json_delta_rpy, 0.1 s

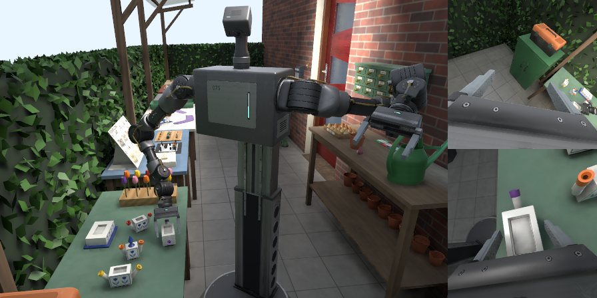R 260 -272 47, 41 42 -81, 72 -69 1, 88. L 251 524 618, 81 -23 -54, -21 -97 10, 110. Base. Camera 1070 569 890, -79 -51 -35, -54 84 -2

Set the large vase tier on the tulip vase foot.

{"right": {"grip": 0.44}}
